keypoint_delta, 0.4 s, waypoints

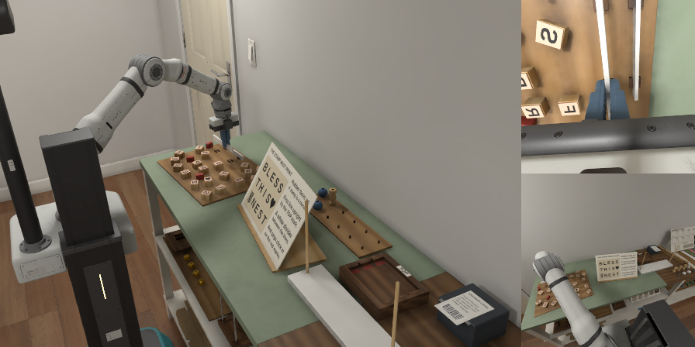R -188 900 2013, 1 100 0, 86 -1 52, 5. Base. Camera 978, -2 46 89, 100 5 0

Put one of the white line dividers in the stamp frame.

R592424399502501502495501495
